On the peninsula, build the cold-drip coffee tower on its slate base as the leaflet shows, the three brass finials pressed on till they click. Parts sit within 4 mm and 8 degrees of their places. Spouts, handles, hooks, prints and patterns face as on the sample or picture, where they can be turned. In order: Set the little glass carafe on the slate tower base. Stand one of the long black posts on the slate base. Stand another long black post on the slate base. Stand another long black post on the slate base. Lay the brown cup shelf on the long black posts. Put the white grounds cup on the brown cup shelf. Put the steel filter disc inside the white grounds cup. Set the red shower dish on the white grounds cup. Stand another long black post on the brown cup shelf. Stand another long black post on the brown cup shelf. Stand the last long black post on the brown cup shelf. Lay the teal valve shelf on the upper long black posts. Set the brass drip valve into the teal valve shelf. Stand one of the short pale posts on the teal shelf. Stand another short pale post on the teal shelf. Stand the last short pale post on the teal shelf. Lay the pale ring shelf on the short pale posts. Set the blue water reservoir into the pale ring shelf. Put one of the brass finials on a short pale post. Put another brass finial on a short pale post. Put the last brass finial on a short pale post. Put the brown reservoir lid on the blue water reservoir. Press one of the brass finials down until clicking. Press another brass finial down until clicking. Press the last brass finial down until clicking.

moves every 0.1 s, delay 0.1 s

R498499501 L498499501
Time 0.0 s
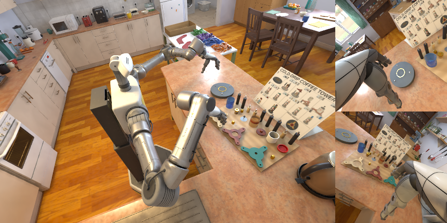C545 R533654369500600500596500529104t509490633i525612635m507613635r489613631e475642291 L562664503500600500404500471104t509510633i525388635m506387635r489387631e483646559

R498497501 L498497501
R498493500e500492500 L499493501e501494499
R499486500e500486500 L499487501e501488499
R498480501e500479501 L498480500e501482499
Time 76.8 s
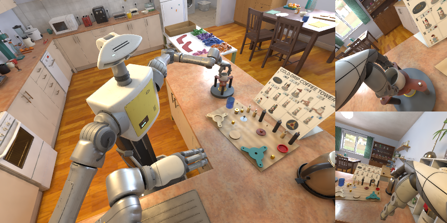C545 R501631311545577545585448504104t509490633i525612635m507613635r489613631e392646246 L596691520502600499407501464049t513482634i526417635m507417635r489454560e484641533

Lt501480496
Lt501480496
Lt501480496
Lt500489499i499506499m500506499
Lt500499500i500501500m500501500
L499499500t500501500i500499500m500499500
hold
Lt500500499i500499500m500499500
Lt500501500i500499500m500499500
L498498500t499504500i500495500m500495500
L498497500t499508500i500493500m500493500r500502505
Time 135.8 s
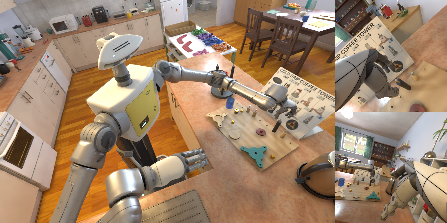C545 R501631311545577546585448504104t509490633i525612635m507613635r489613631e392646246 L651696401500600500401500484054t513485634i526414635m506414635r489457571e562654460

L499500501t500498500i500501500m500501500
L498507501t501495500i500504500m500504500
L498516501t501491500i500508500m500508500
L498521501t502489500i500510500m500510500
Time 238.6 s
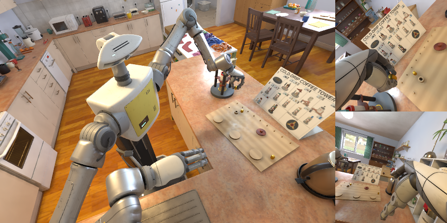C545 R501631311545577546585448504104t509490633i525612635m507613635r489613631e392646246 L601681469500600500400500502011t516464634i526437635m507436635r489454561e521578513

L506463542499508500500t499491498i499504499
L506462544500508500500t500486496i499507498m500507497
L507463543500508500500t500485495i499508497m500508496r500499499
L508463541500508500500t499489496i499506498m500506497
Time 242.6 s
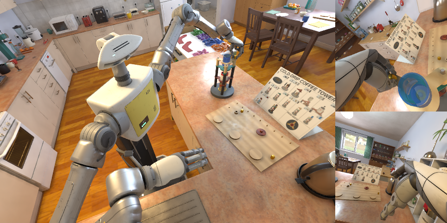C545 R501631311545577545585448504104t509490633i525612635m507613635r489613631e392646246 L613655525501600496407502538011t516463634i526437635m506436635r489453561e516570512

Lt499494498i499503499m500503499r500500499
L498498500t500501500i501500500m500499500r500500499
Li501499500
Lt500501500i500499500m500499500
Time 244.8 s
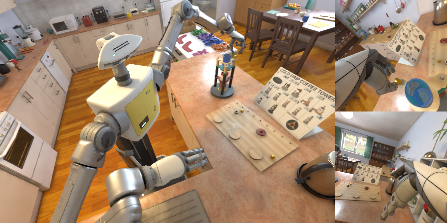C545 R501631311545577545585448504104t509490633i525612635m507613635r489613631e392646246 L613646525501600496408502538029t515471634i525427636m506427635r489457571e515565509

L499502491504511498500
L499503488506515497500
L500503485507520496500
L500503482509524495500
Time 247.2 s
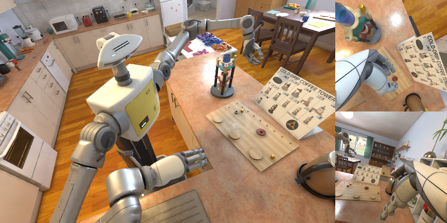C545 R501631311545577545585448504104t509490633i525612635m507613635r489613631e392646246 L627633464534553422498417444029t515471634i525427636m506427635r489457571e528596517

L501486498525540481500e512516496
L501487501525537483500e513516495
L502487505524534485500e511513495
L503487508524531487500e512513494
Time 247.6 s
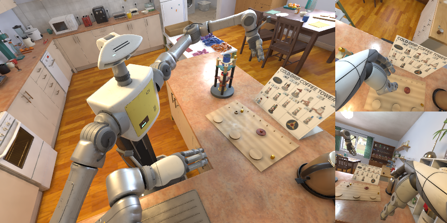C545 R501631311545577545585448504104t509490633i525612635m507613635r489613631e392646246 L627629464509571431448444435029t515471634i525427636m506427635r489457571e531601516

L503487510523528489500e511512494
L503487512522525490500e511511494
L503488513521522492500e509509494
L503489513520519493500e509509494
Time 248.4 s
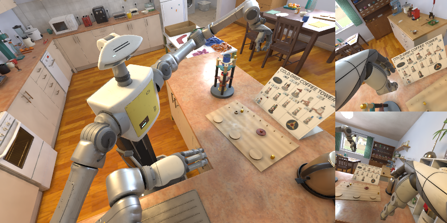C545 R501631311545577545585448504104t509490633i525612635m507613635r489613631e392646246 L631620477498599485404494471029t515471634i525427636m506427635r489457571e538609512

L500494509510507498500e506503496
L499494506508505499500e503504497
L499495504505504499500e504502497
hold
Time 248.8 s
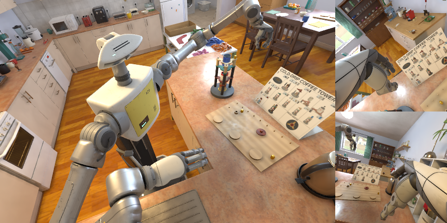C545 R501631311545577545585448504104t509490633i525612635m507613635r489613631e392646246 L631618481500600498402499480029t515471634i525427636m506427635r489457571e539610511

L498498501501501500500
hold
hold
L498499499t500501500i500499500m501499500
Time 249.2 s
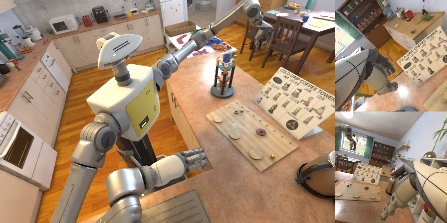C545 R501631311545577545585448504104t509490633i525612635m507613635r489613631e392646246 L631618482500600500402500482029t515471634i525427636m506427635r489457571e539610511

L498499493t499505500i500496500m501496500
L498501486t499508500i500493500m500492500
L498507477500502500500t499508500i500492500m500492500
L497514470500504500500
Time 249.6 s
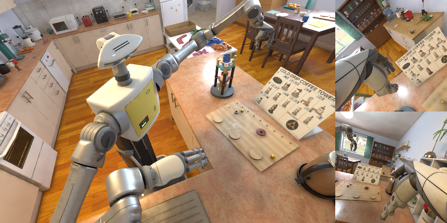C545 R501631311545577545585448504104t509490633i525612635m507613635r489613631e392646246 L631619478500600500402500482040t514477634i525422636m507421635r489457571e540611510

L497522463500506500500e511518492
L497528458500507500500e511523490
L497531456500507500500e511523489
L497533457499507499500e511525487
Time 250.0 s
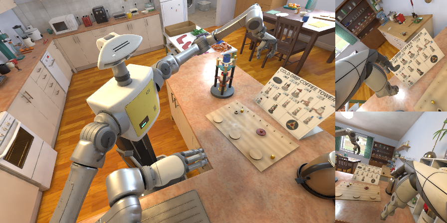C545 R501631311545577545585448504104t509490633i525612635m507613635r489613631e392646246 L631629462500600501400500491047t514480634i525418636m507418635r489457571e544617507

L497534457499507500500
L497534458499507500500
L497534457500507500500
L497534457500507500500
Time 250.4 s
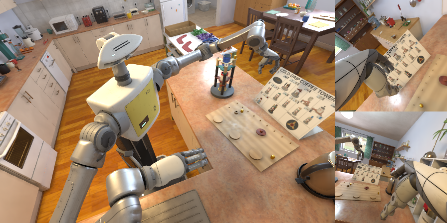C545 R501631311545577545585448504104t509490633i525612635m507613635r489613631e392646246 L630644443500600500400500501047t514480634i525417636m507418635r489457571e548627501

L497535457499508500500e511527479
L498534458499508499500e510528478
L497534458500507499500e510526476
L497534458500507500500
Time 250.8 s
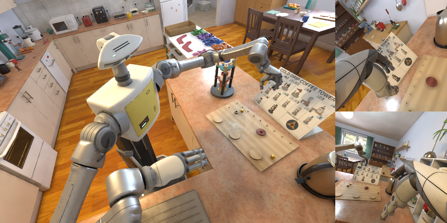C545 R501631311545577545585448504104t509490633i525612635m507613635r489613631e392646246 L630659425500600500401500512047t514480634i525417636m507417635r489457571e552637493

L497535458499507500500
L498535458499507500500
L497535458499507500500
L497535458500507499500e505524471
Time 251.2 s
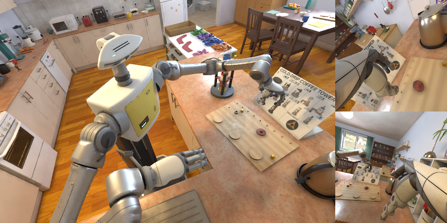C545 R501631311545577545585448504104t509490633i525612635m507613635r489613631e392646246 L629675407499600500403499522047t514480634i525417636m507417635r489457571e556646483

L497534458500507499500e504524469
L497534458499507499500e504522468
L498534457499507499500e506512471
L498535458500507500500e507506472
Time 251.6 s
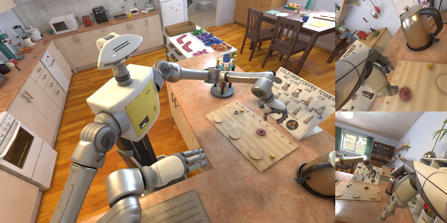C545 R501631311545577545585448504104t509490633i525612635m507613635r489613631e392646246 L628690388500600500405500532047t514480634i525417636m507417635r489457571e558655471

L498535459500507500500e506507470
L498536460499507499500e506505470
L498535461499506499500e505504469
L498534463499506500500e505501468
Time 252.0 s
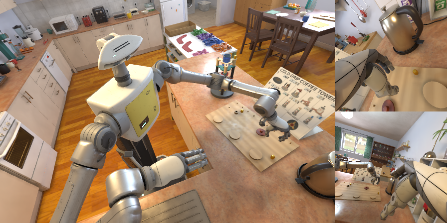C545 R501631311545577545585448504104t509490633i525612635m507613635r489613631e392646246 L628705370500600501409500542047t514480634i525417636m507417635r489457571e560658458

L498532467499505500500e503503469
L499527474499503499500
L499520483e501503480
L499513490e503497487
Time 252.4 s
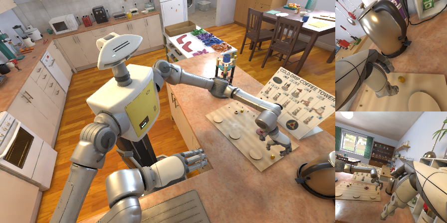C545 R501631310545577546585448504104t509490633i525612635m507613635r489613631e392646246 L627719357500600501412499548047t514480634i525417636m507417635r489457571e562659446

Le503496493
L499501500
hold
L499499502500501500500
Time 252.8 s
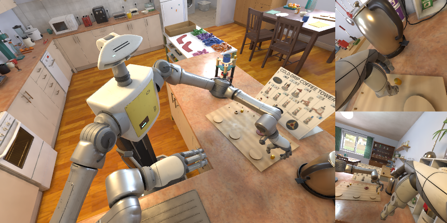C545 R501631311545577546585448504104t509490633i525612635m507613635r489613631e392646246 L627721355500600500412500547047t514480634i525417636m507417635r489457571e562658443

hold
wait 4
L500499502
hold
hold
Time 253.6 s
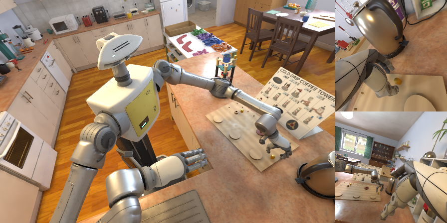C545 R501631311545577546585448504104t509490633i525612635m507613635r489613631e392646246 L627721355500600500412500548047t514480634i525417636m507417635r489457571e562658443

hold
L499505501t501497500i500504500m500503500
L498512501t501493501i500508500m500507500
L497515501t502490501i500510500m500510500
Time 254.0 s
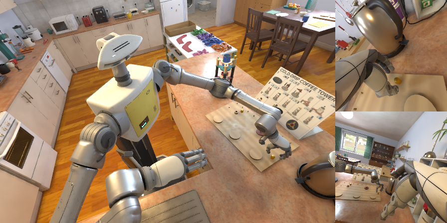C545 R501631311545577546585448504104t509490633i525612635m507613635r489613631e392646246 L627723355500600500412500548044t514479634i525420636m507419635r489457571e562659443

L497513501t502489500i500511500m500511500
L498510501t502489500i500506500m500511500
L499507501t501496500i500506500m500505500
Lt500497500i500505500m500504500
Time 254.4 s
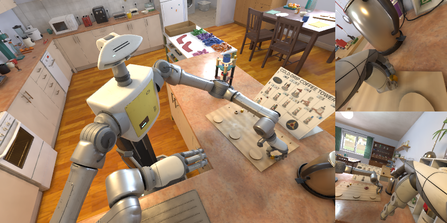C545 R501631311545577546585448504104t509490633i525612635m507613635r489613631e392646246 L627728355500600500412500548019t516466634i525431636m507432635r489457571e561661442

Lt500498499i500503499
Lt501491497i499505498m500505498r500500498
Lt502483494i499508497m499508496r500500497
Lt502480493i498511497m499510496r500500497
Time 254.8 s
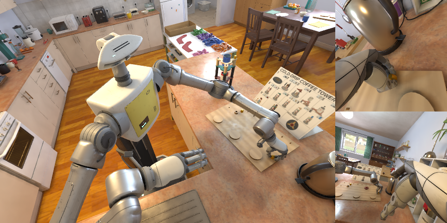C545 R501631311545577546585448504104t509490633i525612635m507613635r489613631e392646246 L627729355500600500412500548013t516464634i525434635m507435635r489456570e561661442

Lt501482494r500500497
Lt501483494r500500497
Lt501483494m500509496r500500497
L499498501t501483494r500499497
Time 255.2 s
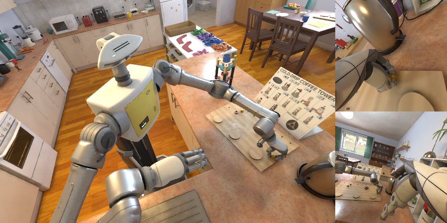C545 R501631311545577546585448504104t509490633i525612635m507613635r489613631e392646246 L627729355500600500412500548010t517462633i525436635m506436635r489456566e561661442

L499493502t501484494r500499497
L499485504t500484495i499509497r500499497
L497477511t500485495i499508497m500508497r500499497
L494471520500499500500t500486495
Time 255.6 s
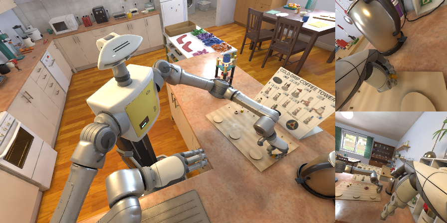C545 R501631310545577546585448504104t509490633i525612635m507613635r489613631e392646246 L627725356500600500412500548010t517462633i526436635m506436635r489455562e562660443

L491468532500496500500t500487496i498507497m500507497r500499499e500490533
L489467542500493500500t499489497i499506498m500506497r500499499e498489540
L487468547500491500500t499490497i499505498e496487543
L487470549500490500500t499489496e494485542
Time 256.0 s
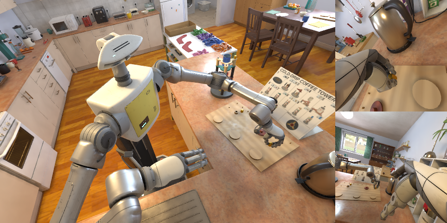C545 R501631311545577546585448504104t509490633i525612635m507613635r489613631e392646246 L623712370501600500409501542011t516463634i526436635m507436635r489454560e562655458

L487472550500489500500t499489496
L487473550501489501500t499488496
L486473550501490501500t500484495i498508498m500508497
L486473551500490500500t500482494i498508497m500508496
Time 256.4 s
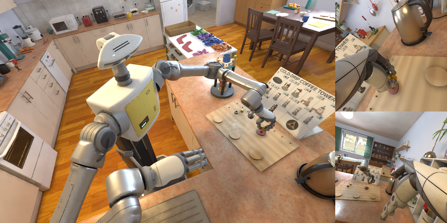C545 R501631311545577546585448504104t509490633i525612635m507613635r489613631e392646247 L618700391502600500404502527011t516463633i526436635m507436635r489454560e558648477

L487473551500489500500t500482494i498509497m499509496
L486473551501489500500t500483494m499509496e484476535
L486473551501489500500t499484495i498508497e482475533
L486474550501489500500t499485495m500508496
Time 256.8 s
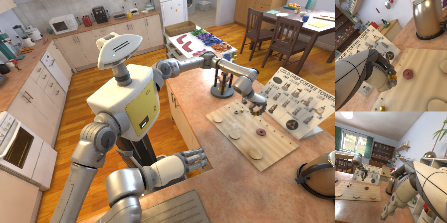C545 R501631311545577546585448504104t509490633i525612635m507613635r489613631e392646246 L612689412503600500401503512010t517462633i526436635m506436635r489454560e552638494

L487473550500489500500t499485495
L487473551500489500500t499486496m500507497
L486473551501489500500t499486495i499507498
L486473550501489500500t499486495
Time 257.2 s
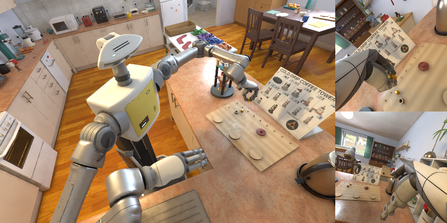C545 R501631311545577546585448504104t509490633i525612635m507613635r489613631e392646246 L607678433504600501400504496010t516463634i525436635m506437635r489454560e541623509

L487473551500489500500t499486495
L487473551500490500500t498488496i499507498m500506497
L486472550501490500500t498489496i499506498
L486472549501489500500t498489497
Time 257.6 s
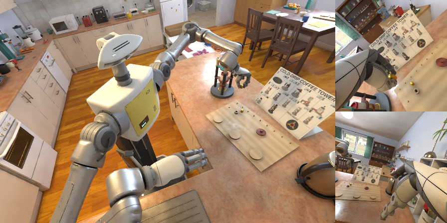C545 R501631311545577546585448504104t509490633i525612635m507613635r489613631e392646246 L602667454504600501402505481010t516462633i526436635m506436635r489454560e527598517

L486472549500489500500t498490497
L486472548500489500500t498487496i499506498
L486471549500489500500t498487496
L486472550500489500500t498487496
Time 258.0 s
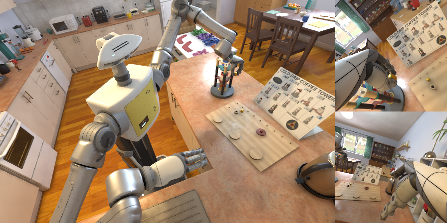C545 R501631311545577546585448504104t509490633i525612635m507613635r489613631e392646246 L597656475504600502406505466011t516463634i526436635m506436634r489454560e512563509

L486473551501490500500t498488496e468475490
L486474551501490500500t497489496m500506498e468488501
L487474551501489499500t497489496i499505498e468498509
L487475550500489499500t497489497e470501509
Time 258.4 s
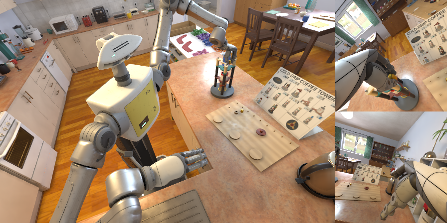C545 R501631311545577546585448504104t509490633i525612635m507613635r489613631e392646246 L591645496505600503413506452011t516463634i526436635m507436635r489454560e498550505

L486482549500490500500t497488496e477499505
L486489548501490500500t498485495i498507498m500507497e485498501
L487498546501490500500t498485495
L488506543501491500500t497486496
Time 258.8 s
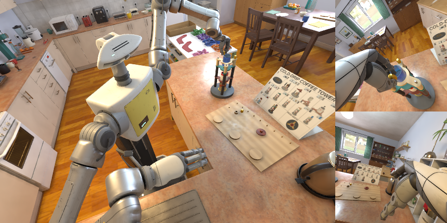C545 R501631311545577546585448504104t509490633i525612635m507613635r489613631e392646246 L586639517505600504421506439010t516463634i526436635m507436635r489454560e487550507

L490515537501494500500t497487496
L492522529500496500500t497488496i499506498m500506497
L494521519t497491497i499504499m500505498
L496515511t496493498i499503499m500504498
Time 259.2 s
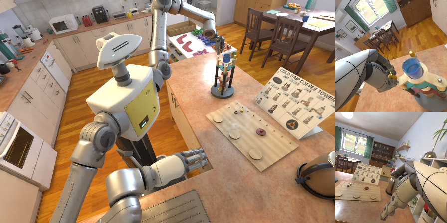C545 R501631311545577546585448504104t509490633i525612635m507613635r489613631e393646246 L583646531505600504426506433011t516463634i526436635m507436635r489454560e487552509

L497507504t496494498m500503498
Lt497495498m500503499
L498498499501500500500t497495498i500503499
Lt497491497i500504498m500504498
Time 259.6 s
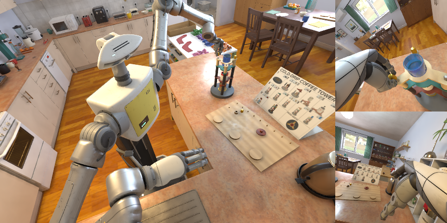C545 R501631311545577545585448504104t509490633i525612635m507613635r489613631e393646246 L582649533505600504426506433012t516464634i525436635m507436635r489454560e488553510

Lt498485495i499506498m500507497r500500501
Lt498482494i498508497m499509496
Lt498481493
L498499499t498482494i498509497r500500499
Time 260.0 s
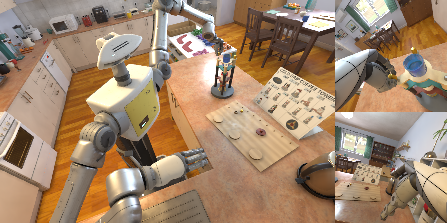C545 R501631311545577545585448504104t509490633i525612635m507613635r489613631e392646246 L582649533505600505426507433010t516462633i526436635m507436635r489454561e488553509

L498499498t498482494m500509496
Lt498483494
Lt497483494
Lt497484494i499508497m500508496
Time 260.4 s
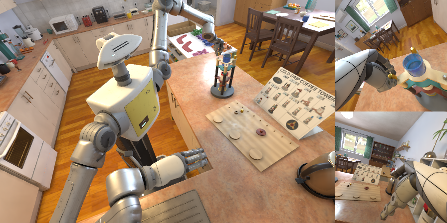C545 R501631311545577545585448504104t509490633i525612635m507613635r489613631e392646246 L582649533505600505426507433010t517462633i526436635m507436635r489454560e488553509

Lt497485495
L499500500t497486496i498507498m500507497
L501502501499500502500t497486495
L502504501498500502500t497486495i498506498
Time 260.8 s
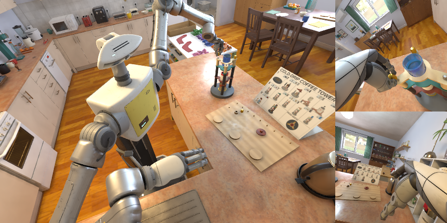C545 R501631311545577545585448504104t509490633i525612635m507613635r489613631e392646246 L582649533504600505426506433010t516463634i526436635m507436635r489454560e488553509

L501506501t496488496i499506498m500506497
L499506500t496490497m500506498
L498505500t496490497i499505499
L498505500t496490497
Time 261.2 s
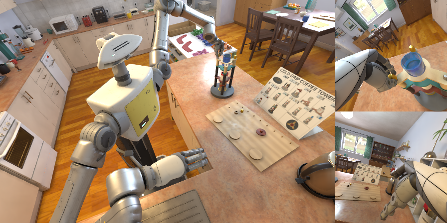C545 R501631311545577545585448504104t509490633i525612635m507613635r489613631e392646246 L583652533503600503426504433011t516463634i526436635m507436635r489454560e490554511

L498506500t496491497i499504499m499505498
L498506500t496493498i499503499m499504498
L499504500t497496499i499502499m500503499
L499502500t497497499i500501499m500502499r500500501
